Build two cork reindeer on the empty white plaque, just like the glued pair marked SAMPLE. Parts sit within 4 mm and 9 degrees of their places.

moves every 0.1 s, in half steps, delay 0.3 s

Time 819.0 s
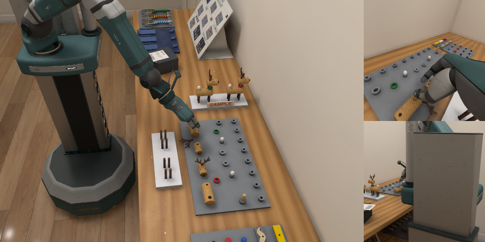C545 R515693443548585522545498411011t515528624i515565626m506543573e422585484

R481498401499510506500
R482502399499510506500
R482510399499510506500
R481514401497508505500
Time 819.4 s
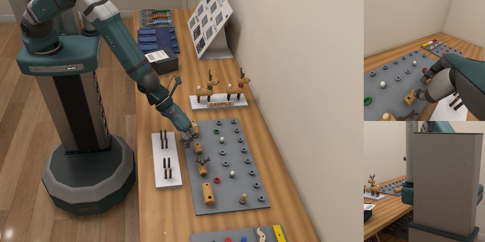C545 R511691421545588517537499407011t515528624i515565626m506543574e420589477

R482520407497508505500
R483526418498508503500
R486536436499506502500
R491538456499504502500
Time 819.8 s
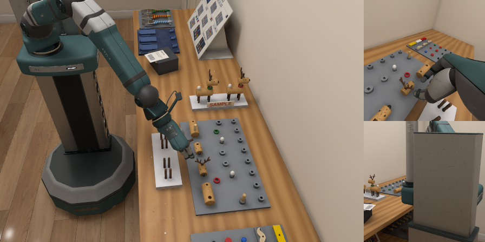C545 R508693403542590514532499405011t515528624i515565626m506543574e420597468

R495526476
hold
hold
hold
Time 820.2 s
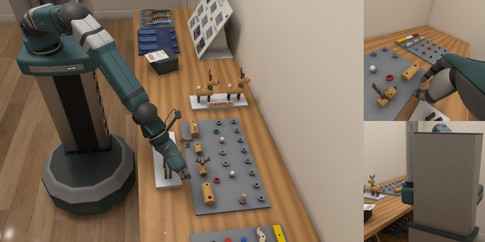C545 R506701391541591512528500404011t515528624i515565626m506543574e420606463

R498500499
hold
R498498499
hold
hold
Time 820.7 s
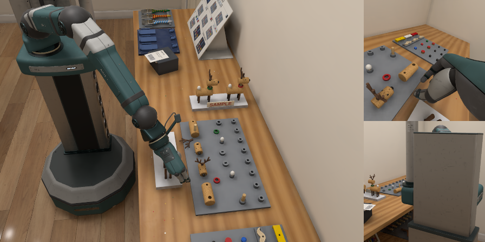C545 R506701391541591512528499404011t515528624i515565626m506543574e420606463

hold
B496500500
B486500500
B473500501
B459500501
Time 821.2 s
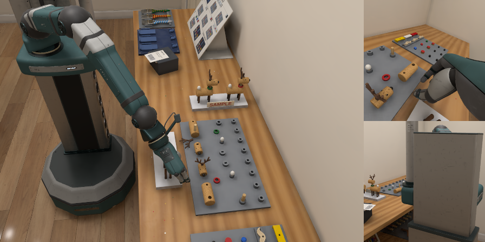C545 R506701391541591512528499404011t515528624i515565626m506543574e420606463

B448500501
B442500501
B439500501
B440500501
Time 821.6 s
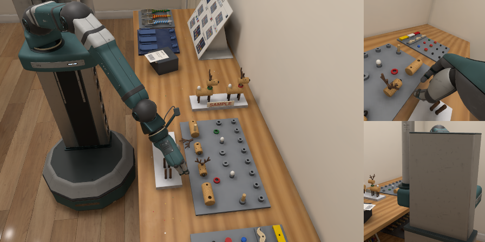C545 R505701404541591512529500404011t515528624i515565626m506543574e418606479

R498500499 B445500501
B455500501
B468500501
B482500501
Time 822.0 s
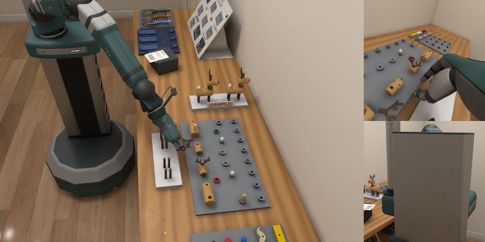C545 R502700433541591512529499404011t515528624i515565626m506543574e416606504

hold
hold
hold
hold
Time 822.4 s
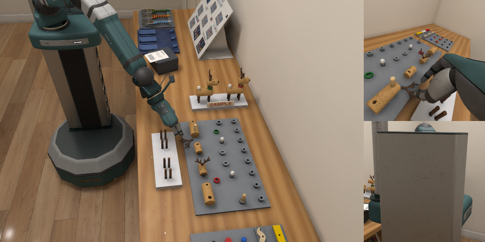C545 R501700442541591512529499404011t515528624i515565626m506543574e414606513

hold
R500520500t500503499i500496499
R500540500t500505499i501494498m500500498
R500554500t500502500i500497499m500500501
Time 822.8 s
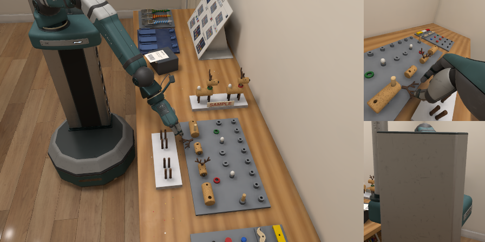C545 R501701442541591512529499404011t515528624i515565626m506543574e415606513

R500554500t500502500i500497500m500500499
R497548501m500500498
R500536500t500502500i500498500m500500497
R500518500t500500501i500502500m500500502
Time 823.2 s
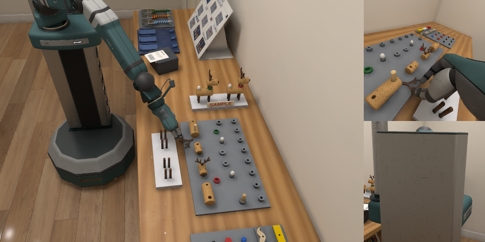C545 R501711442541591512529500404006t515531624i516561625m506543573e416613511

Rm500500502
R498500499t500499500m500500502
Rm500500501
Rt500506500i500497501
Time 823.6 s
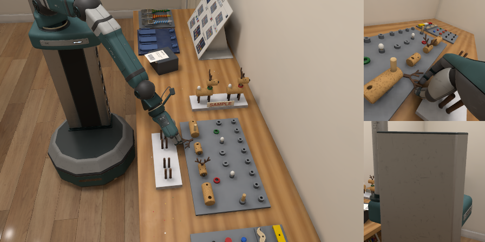C545 R501715442541591512529499404005t515532625i516561625m506543573e417616511

Rt500505500
Rt500505500i500495500
Rt500505500i501493500
Rt500505500i501493500
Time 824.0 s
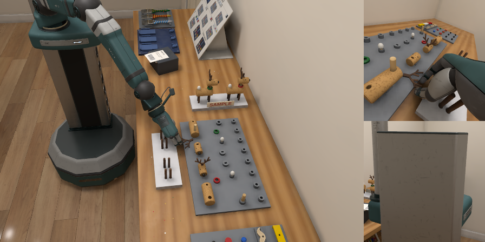C545 R501716441541591512529499404003t515534625i516561626m506543574e417617511

Rt500505500i501494499
Rt500503499
Rt500504498i500495498m500500498
R500498500i500498499m500500497
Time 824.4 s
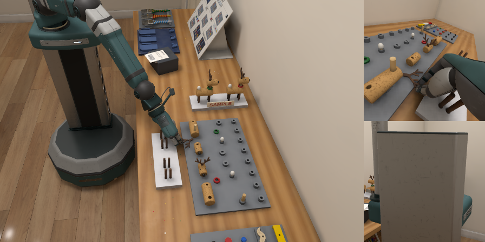C545 R501716441541591512529499404000t515538625i516554626m506543574e417617511

R500486500
R500470500t501506498m500500497
R501458498492492502500
R504454498484484504500
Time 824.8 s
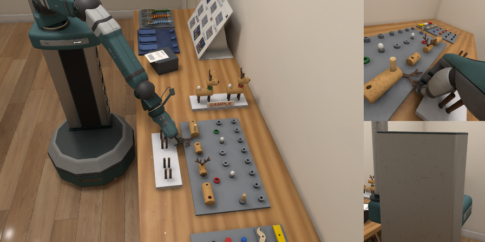C545 R501715441541591512529499404000t515536625i517551625m506543572e417616511

R508460498478480506500
R511472497475478507500t500506499i500498499
R511480497474476508500
R508484498473476510500
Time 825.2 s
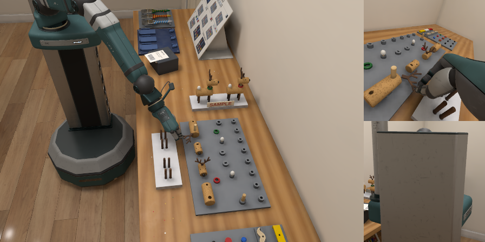C545 R501706441538592506538491408000t515538624i517550625m506543570e416610512

R508486498472478509500t500506499i500500501m500500501
R508488498473478507500m500500502
R510488499472478509500i500499500m500500503
R510490499470480508500t501506499i501495499m500500501
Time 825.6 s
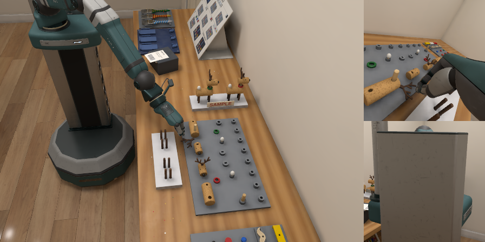C545 R503702440532595495552478417000t515538625i517549625m506543570e416609513

R508492498470480508500m500500499
R508494498471480511500m500501498
R508494498471482511500t501504499i500497499
R508494498470482508500t501503499i500499500m500500501
